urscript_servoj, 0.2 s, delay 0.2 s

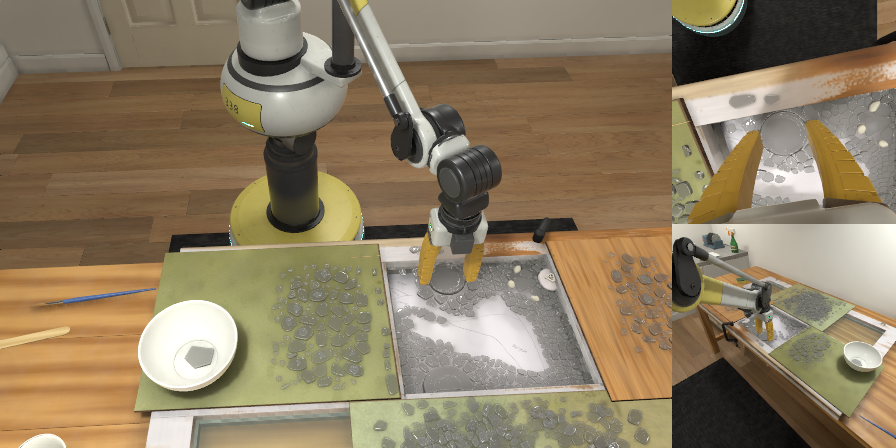R joints -71 63 123 1 89 26, 257 690 12, -1 2 -100, -71 71 2, 65. Torso joints 69. Camera 826 926 817, -49 -44 -75, -67 75 0
servoj([-1.2461, 1.0926, 2.1465, 0.0203, 1.5570, 0.4593])
rq_move(106)
set_torso([0.069])

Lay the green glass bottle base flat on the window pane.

servoj([-1.2462, 1.0892, 2.1432, 0.0199, 1.5573, 0.4594])
rq_move(81)
